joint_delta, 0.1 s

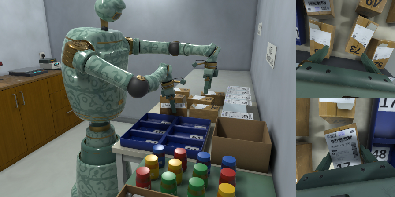R joints 75 3 -85 95 88 -112 -70, 439 74 55, 24 7 -97, 27 -96 0, 82. L joints 94 27 -85 67 125 -115 -103, 596 200 139, -7 1 -100, 2 100 1, 102. Torso joints 290. Base. Camera 745 -1067 475, -35 89 -30, 93 36 -2

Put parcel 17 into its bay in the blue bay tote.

R515501504509522488512495 L500500500501500500500500 B500500500
